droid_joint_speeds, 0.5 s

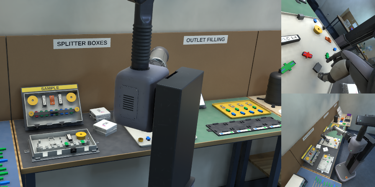R joints 110 75 22 69 128 84 12, 275 -483 47, 0 0 -100, -80 59 0, 25, tips 13 14 104, 13 65 105, 5 37 62, -8 34 55. Torso joints 834. Base. Camera -486 1126 857, 40 -85 -36, -89 -44 6

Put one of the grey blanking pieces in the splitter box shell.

[-0.26, 0.09, 0.16, -0.28, 0.40, 0.07, -0.67, 0.69, 0.000, 0.000, 0.000, 0.000, 0.000, 0.000, 0.000, 0.000, 0.000, 0.000, 0.000, 0.000, 0.000, 0.000, 0.000, 0.000]
